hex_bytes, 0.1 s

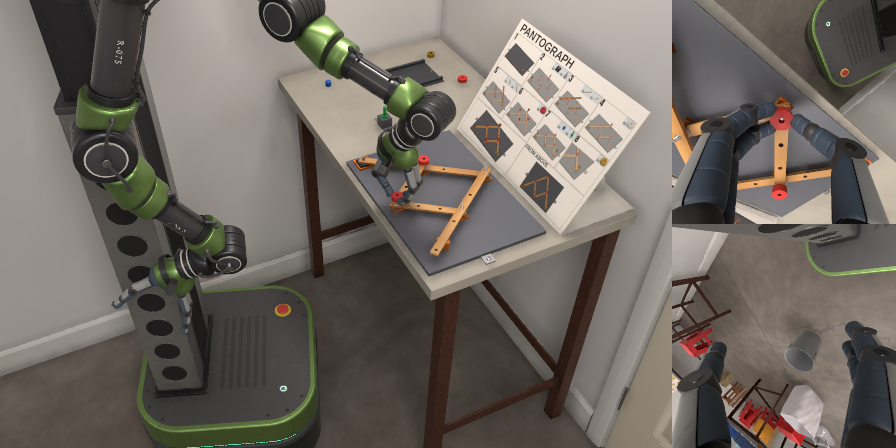R -429 1151 961, -52 85 -14, 85 52 -1, 126, tips 0 -75 146, 12 74 147, -12 74 147. L 90 1016 1167, 0 100 0, -85 0 53, 14, tips 0 15 144, 12 -17 146, -12 -15 146. Base. Camera 1869, -3 69 73, 100 4 0

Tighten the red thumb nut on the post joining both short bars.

800800800800800800000800800800800800800800800800800800800800804808FFF800800800800800800800800800800800800
